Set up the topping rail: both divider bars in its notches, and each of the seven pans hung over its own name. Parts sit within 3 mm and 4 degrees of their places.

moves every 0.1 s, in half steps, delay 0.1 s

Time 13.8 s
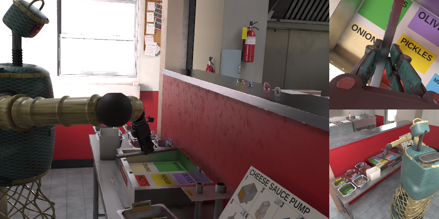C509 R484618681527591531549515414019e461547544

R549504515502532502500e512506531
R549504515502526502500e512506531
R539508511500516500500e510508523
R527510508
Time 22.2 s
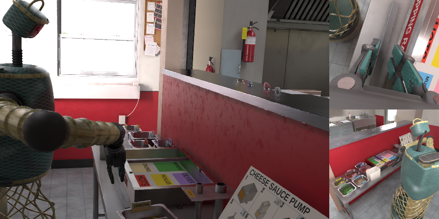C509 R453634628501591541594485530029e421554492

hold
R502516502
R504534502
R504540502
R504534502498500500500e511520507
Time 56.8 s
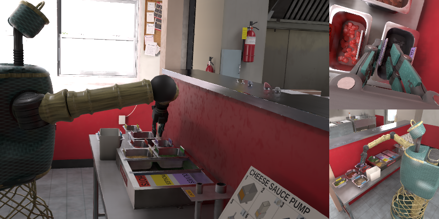C509 R494617766490591541597500525021e498539625

hold
hold
hold
hold
R499516502
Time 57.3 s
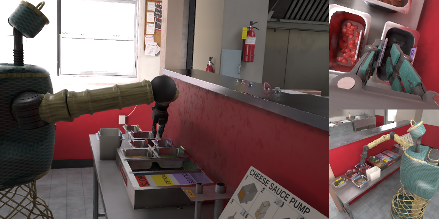C509 R494618766490591541597499525021e499539625

R499532502
R501540503
R502536501
R500528500
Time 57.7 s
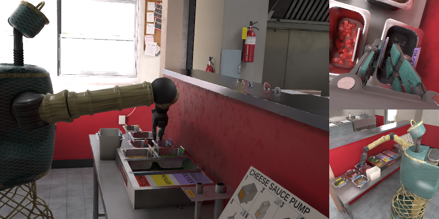C509 R494623767490591541597499525021e499542626

R499518502
R499508502500498500500
hold
hold
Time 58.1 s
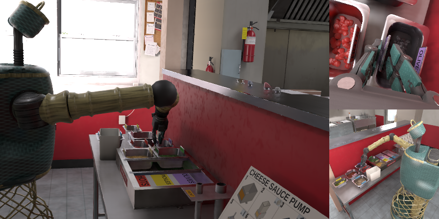C509 R494628767489591541597500526021e499544627

R498498499500500500479
hold
hold
hold
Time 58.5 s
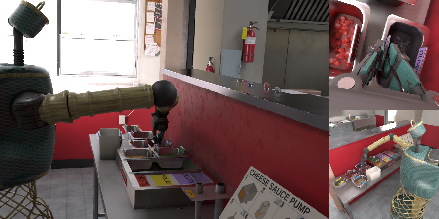C509 R494627767489591541597500526004e499544627

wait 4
R499500502
hold
hold
hold
R500480500
R501458498
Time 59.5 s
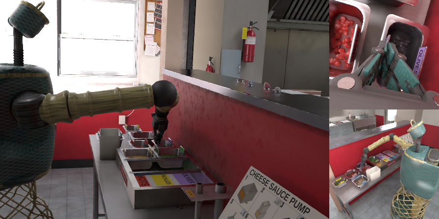C509 R494627767489591541597500526004e499544627

R502428492
R503408483
R508400467501502498500
R512406452
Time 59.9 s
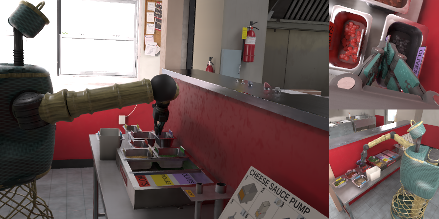C509 R494611764489591541597500526004e498538623

R519424432
R521446417
R523468405
R525484399501500498500
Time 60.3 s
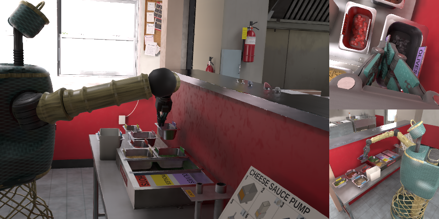C509 R498597749490590541597499525004e497530608

R527494395
R525500394
R524500396
R526500397e480522400
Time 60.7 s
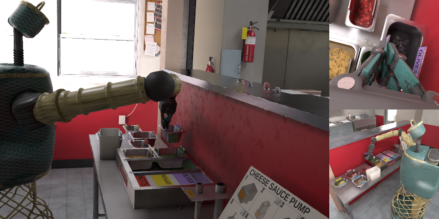C509 R504596726491590542597498525004e495532586

R527500395499502497500e476524402
R525500394
R525498394
R525500394
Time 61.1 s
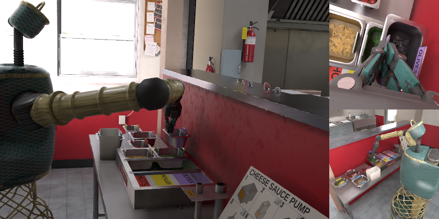C509 R509596704492590542597497524004e490536565

R526500397
R526500397
R525502399
R522510404
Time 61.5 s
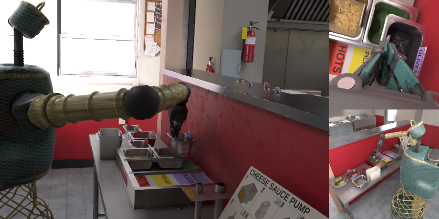C509 R515596682492590542597497524004e482541546

R519532421
R514552444
R508562470
R503558488
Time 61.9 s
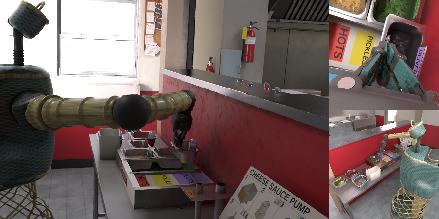C509 R519605666492590542597498524004e475547533

R499544497
R498528499
R497510501
hold
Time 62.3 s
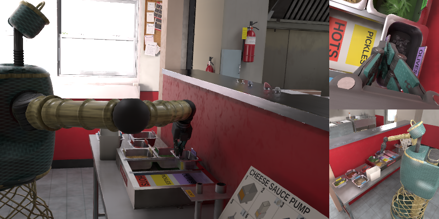C509 R519614666492591542597498524004e474550532

R499498502501500498500
hold
hold
R497514501
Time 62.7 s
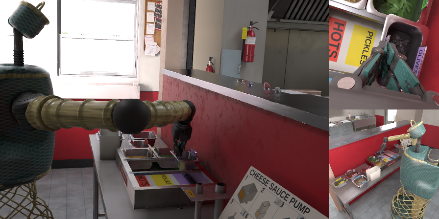C509 R519614666492590542597497524004e474550532

R497530501
R499536502e503516502
R500528500e503518502
R500518500e502510501
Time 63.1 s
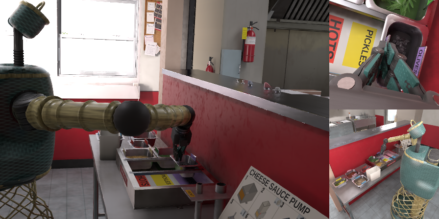C509 R519620666492590542597497524004e475552533

R499510502
R499508502
R499506502500500500515
hold
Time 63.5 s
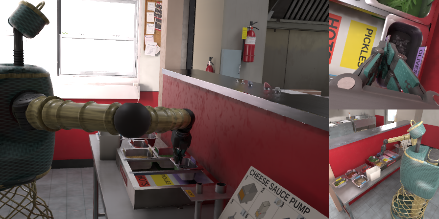C509 R519623666492590542597497524004e475553533

hold
hold
hold
hold
R497478505
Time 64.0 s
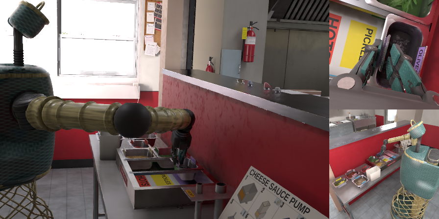C509 R519623666492590542597497524021e475553533

R493456512
R484444535
R475446559
R468464583
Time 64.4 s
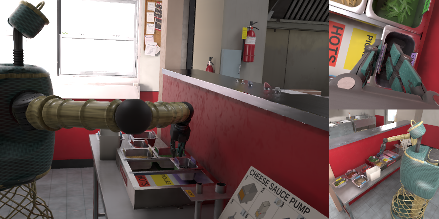C509 R517614671492590542597497524021e476550535

R462484596
R459496601
R456498602
R457500602502500501500e538484582
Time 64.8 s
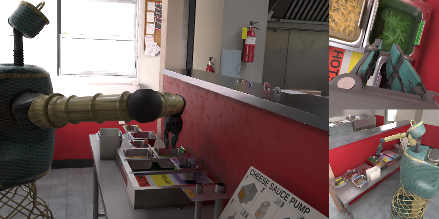C509 R509611691492591542597498524021e484544549

R458500600e535490583
R459500601
R458498603503500499500
R457498602
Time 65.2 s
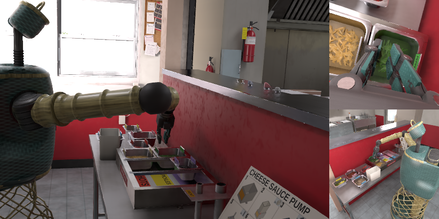C509 R500611713491590542597498524021e492540568

R458498600
R458498600502500501500
R459500601
R459500601
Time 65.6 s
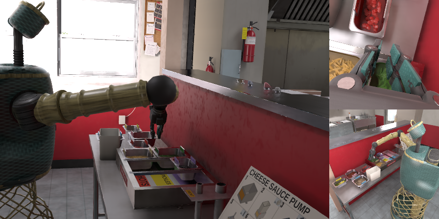C509 R491611735491590543597498524021e497536590

R459500601503498499500
R458498600e503502597
R458498600502500501500e500502599
R459498601
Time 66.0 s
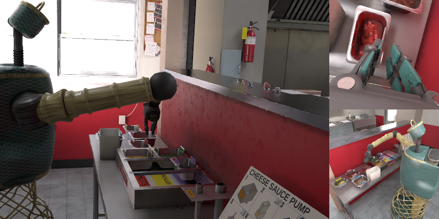C509 R482611757490590543597498525021e498534612

R459500601503500499500
R458500600
R458500600
R459498601502500501500
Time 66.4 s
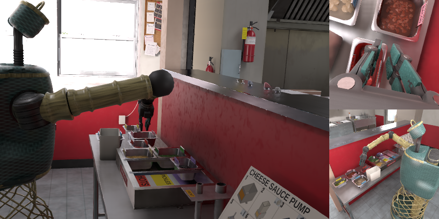C509 R473611779490589544597499525021e496534634

R459498601
R460498600503500499500
R460500600
R459502601
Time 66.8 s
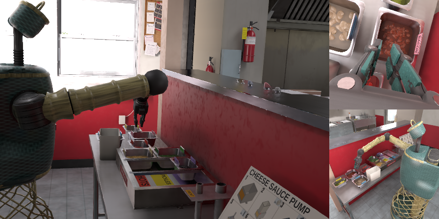C509 R464611801489589544597499525021e490536656

R459502601502500501500
R459500601
R460502600
R459504599503500499500
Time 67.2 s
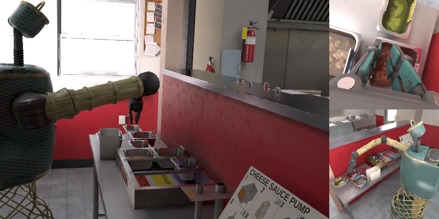C509 R455611823488589544597500526021e481540677

R460506600
R462508596
R464510593503502499500
R471512578
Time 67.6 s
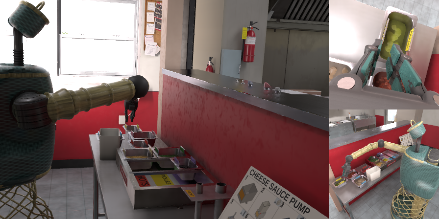C509 R446613844488589545597500526021e467546697

R476516560
R487514539
R494514522
R499508509
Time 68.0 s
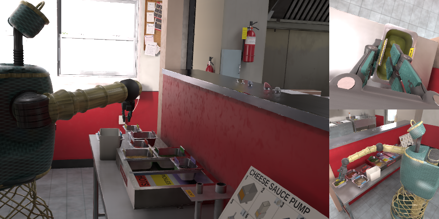C509 R441616856488588545597500525021e456552710

hold
hold
R501500498
hold
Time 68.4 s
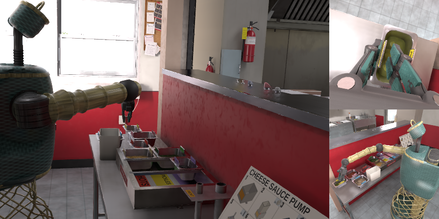C509 R441617856489588546597500525021e455553711

hold
hold
R503500499
hold
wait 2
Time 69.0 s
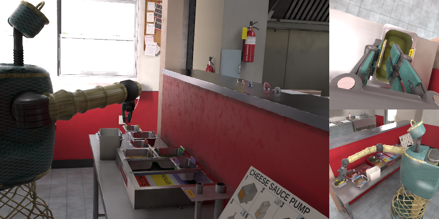C509 R441617856489588546597500525021e455553710

R498516499
R498534499
R500542500500498500500
R500536500
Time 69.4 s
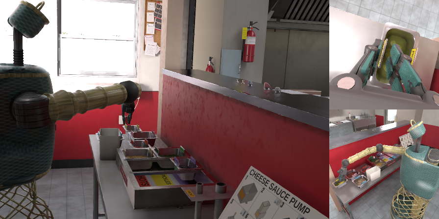C509 R441621856489588546597500525021e455555711

R498528499
R498518499
hold
R500502500
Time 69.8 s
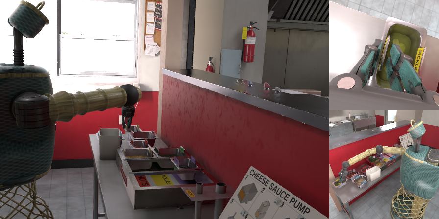C509 R441627856488588546597500526021e455559711

R500500500500500500479
hold
hold
hold
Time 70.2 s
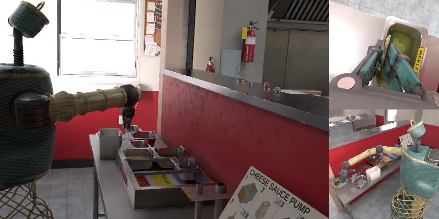C509 R441628856488588546597500526004e455559711

hold
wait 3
R497498501
hold
hold
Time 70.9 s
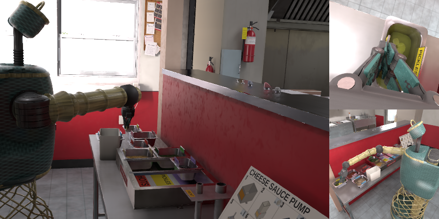C509 R441628856488588546597500526004e455559711

hold
R501478498
R500454496
R503424490
R507404481
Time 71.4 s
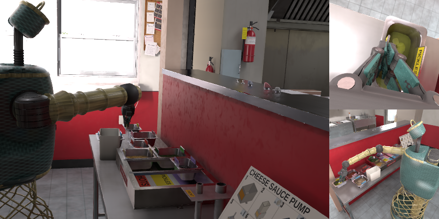C509 R441623856488588545597500526004e455557711

R511398465
R512406447e539428449
R520426426
R525446410
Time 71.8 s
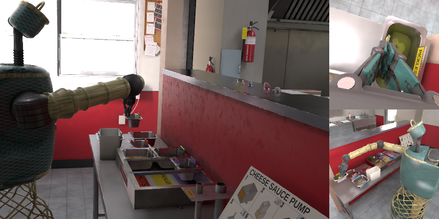C509 R443603849488588546597500525004e461543703

R529470399500500500500
R528488393
R529496392
R529500392498500499500
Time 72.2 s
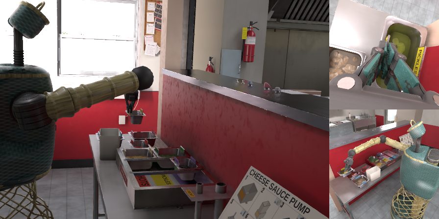C509 R448596828489588546597499525004e475533684

R529500392
R526500392
R529500392500500500500
R529500392
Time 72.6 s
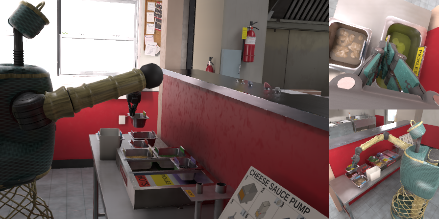C509 R454596805489588546597499525004e486529662

R529500392
R527500391
R529500392
R528500393
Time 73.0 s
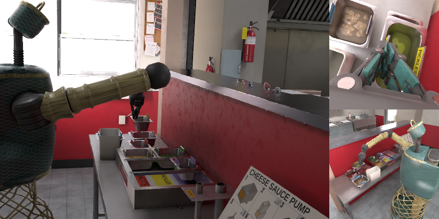C509 R460596782489588546597499525004e493527640

R528500393499500497500
R527500391
R527500391
R529500392
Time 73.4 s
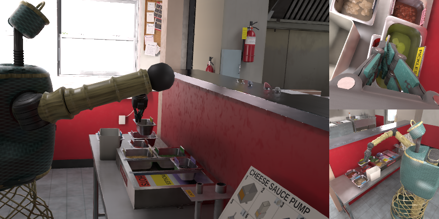C509 R466596759491588546597498524004e496526616

R528500393500500500500
R528500393
R527500391
R529500392
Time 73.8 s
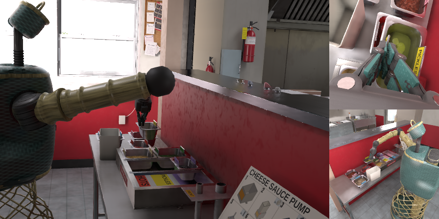C509 R472596736490588547597498524004e495528592

R529500392
R528500393
R526500392
R526500392
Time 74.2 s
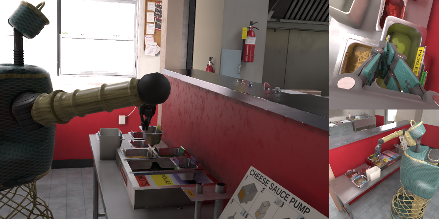C509 R478596713490588547597498524004e490533567

R528500393
R529500392499500497500
R529500392e445544396
R526500392
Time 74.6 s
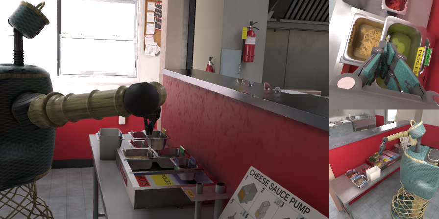C509 R484596690491588547597497524004e480539543

R525504394500500500500
R525508399
R522528415
R518550438
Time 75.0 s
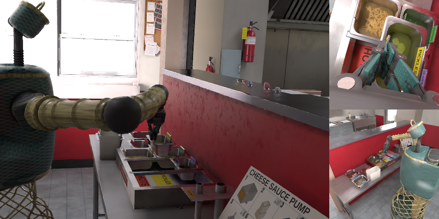C509 R490597668491588547597497524004e467549524

R511562465
R505562484
R499546495
R498530499
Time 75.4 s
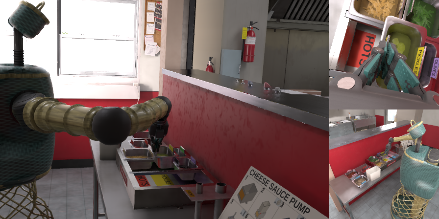C509 R492609659491588547597497524004e461555517

R500512500
hold
hold
hold
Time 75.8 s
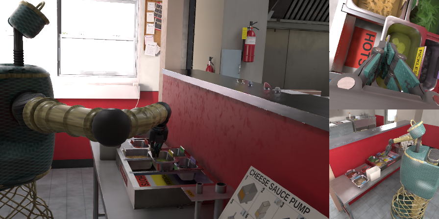C509 R492614658491588547597497524004e461556517

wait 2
R499496502
hold
R499498502
R499498502
hold
R499500502
R499516502
R499532502
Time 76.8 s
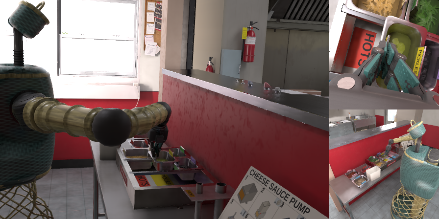C509 R492614659491588547597497524004e461555517

R499534502500500500500
R499528502
R499518502
R499512502
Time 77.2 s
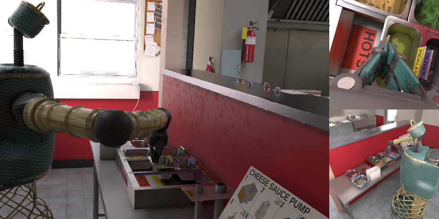C509 R492621659491588547597497524004e462557518

R500508500
R500506500500500500515
hold
R497502501500500500500
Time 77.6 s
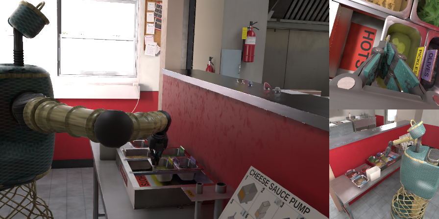C509 R493623659491588547597497524004e463557518

R497500501
hold
hold
R499478506
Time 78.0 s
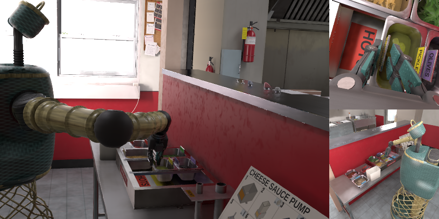C509 R492623659491588547597497524021e463557518

R496454514
R487444539
R478446566498500499500e542472548
R471466589497498501500e560468572
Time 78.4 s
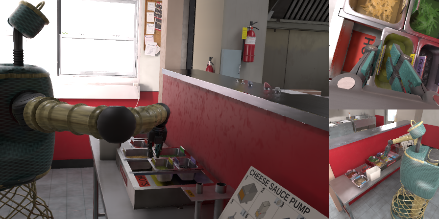C509 R491614664491588546597497524021e465554521

R465486603497498501500e567464591
R464496609497498501500e569462600
R464498609498498499500
R464498609498498499500
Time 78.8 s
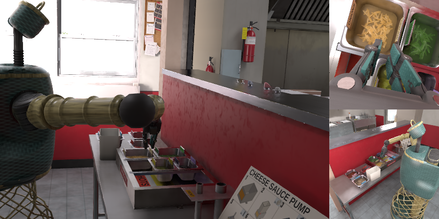C509 R483611686490589544597498525021e479546539

R462498608
R463500606500498500500
R465500607500498500500e540478618
R465500607498498499500e535482622
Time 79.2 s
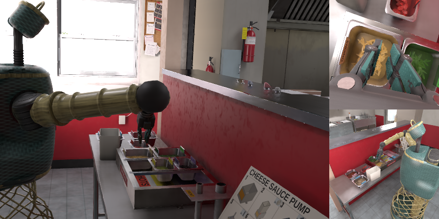C509 R476611709489590542596499527021e490538564

R464502609498498499500
R464502609498498499500
R465504607500498500500
R464506604500498500500
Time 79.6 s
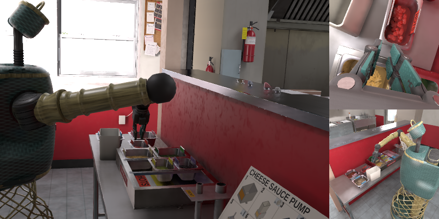C509 R468612733489591540596499529021e496534591

R467510599498498499500
R473514586
R479518567e500514574
R487518541e502516545
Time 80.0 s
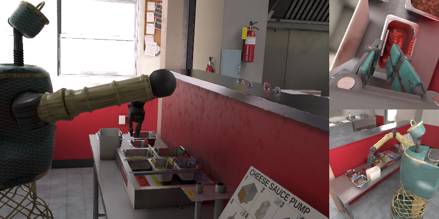C509 R461614753488592538595500530021e497532616

R494518522
R498512508
hold
hold
